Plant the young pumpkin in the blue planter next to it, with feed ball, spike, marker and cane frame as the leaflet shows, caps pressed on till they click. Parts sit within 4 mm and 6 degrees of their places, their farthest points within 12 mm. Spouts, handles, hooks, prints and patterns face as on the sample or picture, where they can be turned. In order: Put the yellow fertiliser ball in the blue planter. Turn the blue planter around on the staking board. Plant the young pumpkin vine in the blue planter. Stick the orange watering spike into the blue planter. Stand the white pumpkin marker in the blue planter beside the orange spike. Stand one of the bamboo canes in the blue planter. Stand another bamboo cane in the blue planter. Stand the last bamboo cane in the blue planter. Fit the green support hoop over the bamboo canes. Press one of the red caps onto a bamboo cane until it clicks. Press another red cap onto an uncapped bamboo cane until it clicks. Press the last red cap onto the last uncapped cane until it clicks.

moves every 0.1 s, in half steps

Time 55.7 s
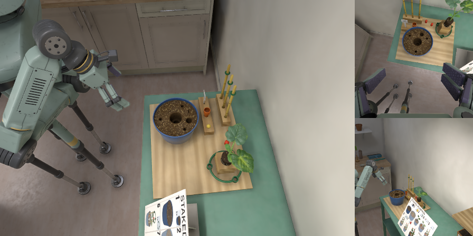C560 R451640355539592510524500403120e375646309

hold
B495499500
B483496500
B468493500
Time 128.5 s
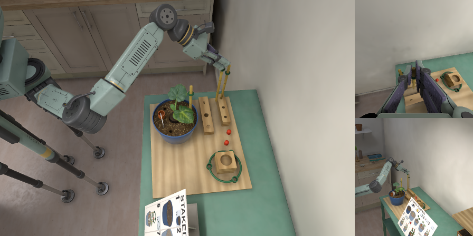C560 R532641384578561487483500401008e428637331

R411462531500500500500e483492484
R409464531
R408462529
R404462522
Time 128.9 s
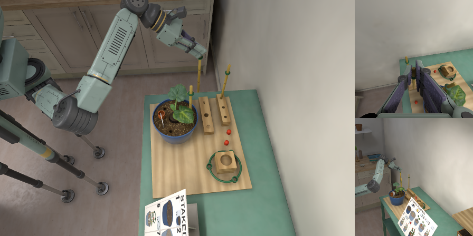C560 R512632391578561487483500401008e423633327

R405466509
R404466491
R405468472
R413474455
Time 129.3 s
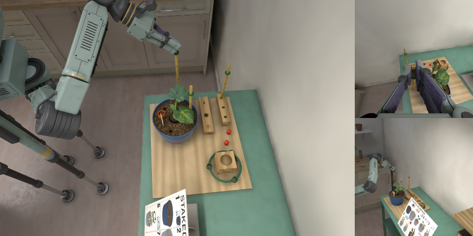C560 R491625388578561487484500401008e415629322

R420478443e439502450
R435490431e436512447
R456502429
R483518445
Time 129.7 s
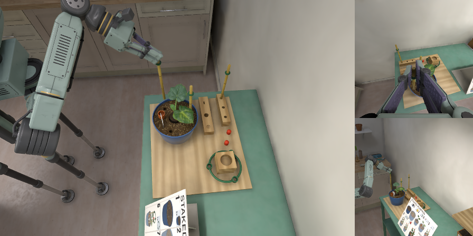C560 R479624374578561487484500401008e402631311

R501528465
R506520486
R503508495
hold
hold
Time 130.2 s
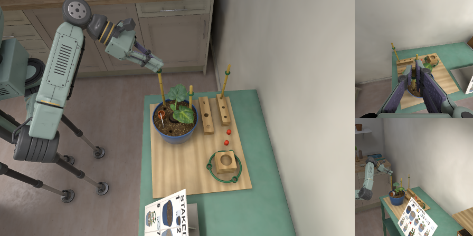C560 R479627370578562487483500401008e400636308

hold
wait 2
R500514500
R501528502
R502530499
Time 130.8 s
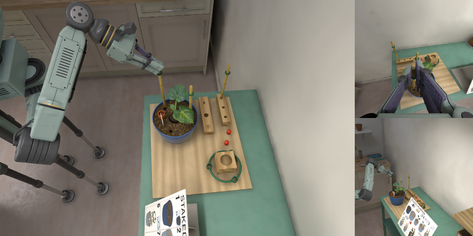C560 R480631371578562487483500401008e400637307

R500524500
R500520500
R500518500
R500516500501500502500
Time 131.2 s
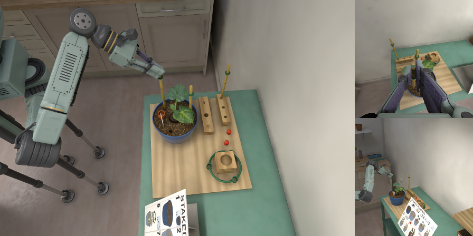C560 R480636370577562487483500401008e400640306

R502512499
R504514501501500502500
R504520501
R504526501
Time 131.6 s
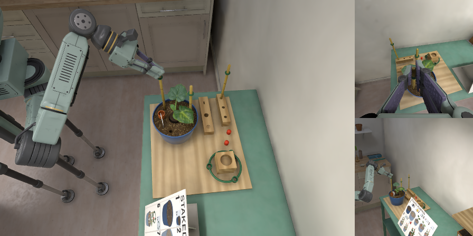C560 R479636371578562486483500401008e400640305

R506530498
R508528498
R506522500499500504500
hold
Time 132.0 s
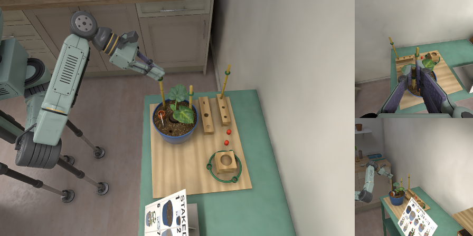C560 R479637371577562486483500401008e400641305

hold
R506530498
R506542498
R506552498
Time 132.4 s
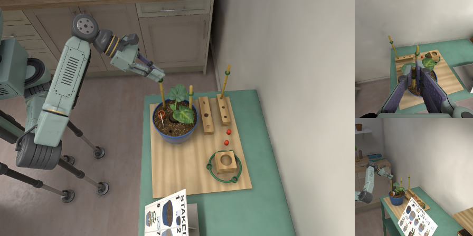C560 R479640371577562486483500401008e400642305

R506554500
R506554498
R506554498
R506550498
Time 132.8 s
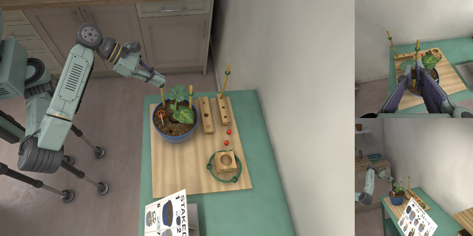C560 R479647371577562486483500401008e399645303

R506542498
R506532498
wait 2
R504516499501500502500
R504508499
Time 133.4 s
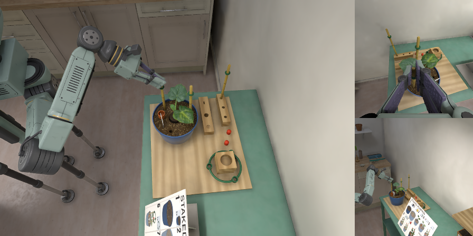C560 R479649371577562486483500401008e399647303

R502504499500500500500
R502502499
R502500499
hold
hold
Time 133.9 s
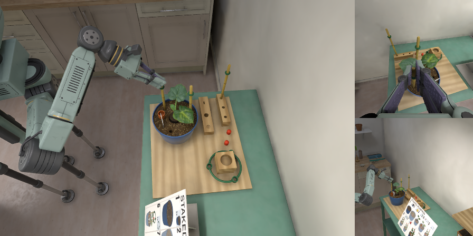C560 R480649370577562487483500401008e399646303

R500500500
R500500500500500500516
hold
hold
hold
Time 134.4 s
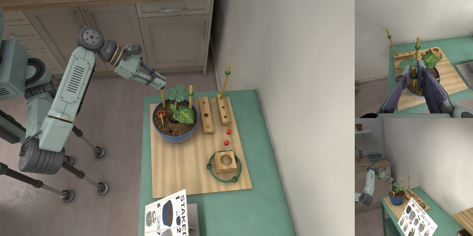C560 R480649370577562486483500401019e399646303

hold
hold
hold
hold
R484488502
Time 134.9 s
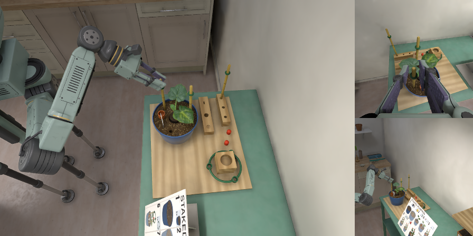C560 R479649371577562487483500401024e399646303

R471474508
R477466523
R494462539
R527466555
